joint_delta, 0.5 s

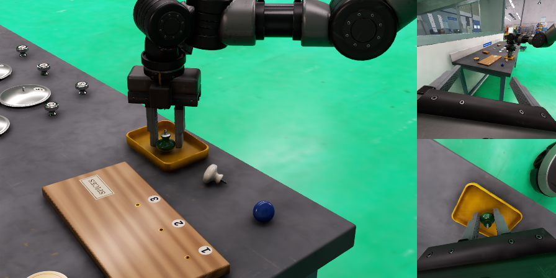R joints 33 27 41 55 -31 -98 -58, 503 -642 22, 0 0 -100, -66 75 0, 31. L joints 15 46 -45 124 -14 -2 -152, 442 82 206, 44 -89 -7, -87 -41 -26, 110. Torso joints 839. Camera 1110 162 586, -57 -66 -49, -75 66 0

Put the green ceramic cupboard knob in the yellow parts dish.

R498502496493502509500515
